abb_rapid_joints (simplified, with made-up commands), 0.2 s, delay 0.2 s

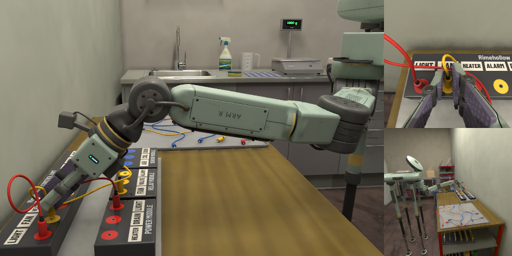R joints -61 89 77 60 96 55 2, 960 343 84, 71 0 -70, 0 -100 0, 13. Torso joints 611. Base. Camera 768 894 357, -9 -96 -27, -100 9 0
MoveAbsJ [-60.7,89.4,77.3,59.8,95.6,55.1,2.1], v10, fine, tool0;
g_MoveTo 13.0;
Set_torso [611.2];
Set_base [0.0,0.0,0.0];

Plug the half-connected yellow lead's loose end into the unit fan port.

MoveAbsJ [-61.1,89.3,77.6,60.3,95.7,55.4,1.9], v20, fine, tool0;
g_MoveTo 6.8;
Set_base [-0.1,-0.2,0.0];
